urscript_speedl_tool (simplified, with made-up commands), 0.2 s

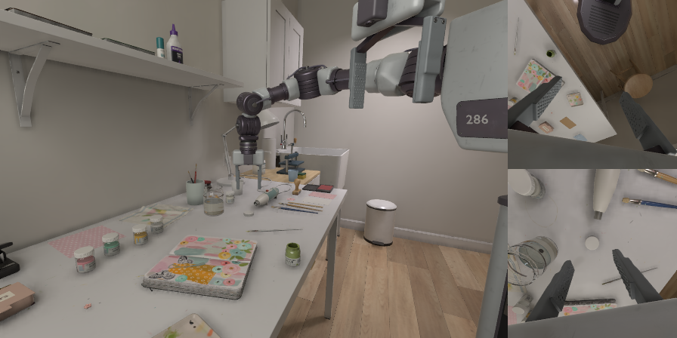R -18 231 884, 1 100 0, 100 -1 0, 67. L 185 -38 360, 0 100 0, 31 0 -95, 104. Camera 339, 0 18 98, 100 0 0

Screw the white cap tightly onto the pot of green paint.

right: speedl(in_tool([0.002, -0.004, 0.171, 0.01, -0.04, 0.00]), a=5)
right: rq_move(132)
left: speedl(in_tool([0.000, 0.000, 0.000, 0.00, 0.00, 0.00]), a=5)
left: rq_move(0)
